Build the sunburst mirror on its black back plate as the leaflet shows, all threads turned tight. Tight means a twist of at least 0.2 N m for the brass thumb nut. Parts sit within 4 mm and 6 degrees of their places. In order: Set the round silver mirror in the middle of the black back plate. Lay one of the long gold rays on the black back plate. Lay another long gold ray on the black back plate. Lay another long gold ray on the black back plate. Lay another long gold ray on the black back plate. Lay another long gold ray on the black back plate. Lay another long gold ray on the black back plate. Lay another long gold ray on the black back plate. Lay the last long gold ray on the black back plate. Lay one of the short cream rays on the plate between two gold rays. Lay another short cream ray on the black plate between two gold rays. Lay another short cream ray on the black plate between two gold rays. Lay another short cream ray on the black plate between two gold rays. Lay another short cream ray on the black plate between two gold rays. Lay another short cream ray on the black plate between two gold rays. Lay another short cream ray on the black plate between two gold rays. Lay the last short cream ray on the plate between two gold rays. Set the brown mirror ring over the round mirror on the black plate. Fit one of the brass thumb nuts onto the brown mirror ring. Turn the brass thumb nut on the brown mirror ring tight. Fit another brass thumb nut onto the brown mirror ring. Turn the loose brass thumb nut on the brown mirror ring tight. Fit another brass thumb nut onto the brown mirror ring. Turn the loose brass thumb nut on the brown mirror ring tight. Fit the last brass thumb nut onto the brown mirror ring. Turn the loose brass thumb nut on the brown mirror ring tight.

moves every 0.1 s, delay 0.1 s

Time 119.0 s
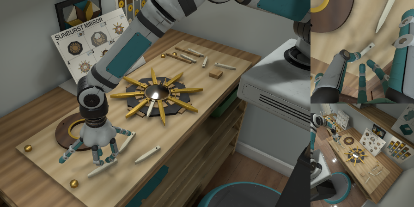C538 R460668394500600500552500415023t500481647i613463629m512516647r489516647l387463629e535537410

R505499504 B499506500
R505499504 B500505500
R503499503 B500503500
B500502500
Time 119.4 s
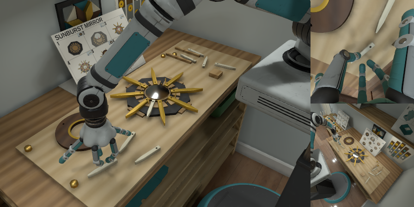C538 R459668394500600500552500415023t500481647i613463629m512516647r489516647l387463629e534536409

R502498500
R502498500
hold
hold
hold
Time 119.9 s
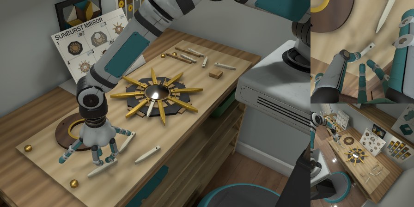C538 R459668394500600500552500415023t500481647i613463629m512516647r489516647l387463629e533536409

R499500496500496500500
R496502492500492500500
R497507493500490500500
R500511497500491500500
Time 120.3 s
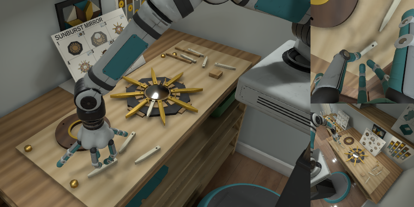C538 R458669392500600500559500419023t500481647i613463629m512516647r489516647l387463629e533537408

R501507500500495501500
hold
hold
R502507500
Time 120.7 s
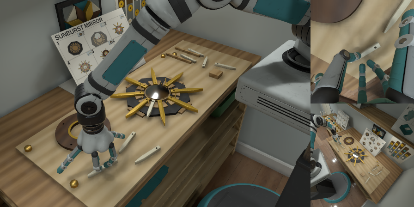C538 R458672391500600500564500423023t500481647i613463629m512516647r489516647l387463629e532540407

R502515500500501500500
R501515500
R501511500
hold
